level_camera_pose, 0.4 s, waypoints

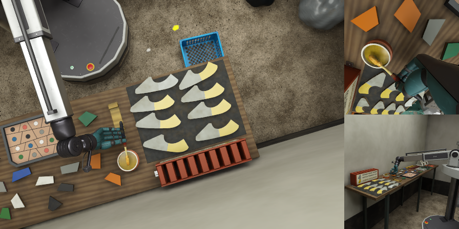R -198 1259 12, 94 32 12, -34 93 15, 6, tips 16 37 122, 21 59 122, 5 56 123, -12 54 118, -28 55 107. Base. Camera 2144, 0 100 9, 100 0 0
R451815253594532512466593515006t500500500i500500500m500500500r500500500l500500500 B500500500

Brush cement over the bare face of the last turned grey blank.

R451818252594532511466593515000t500516493i499493498m500495498r500499500
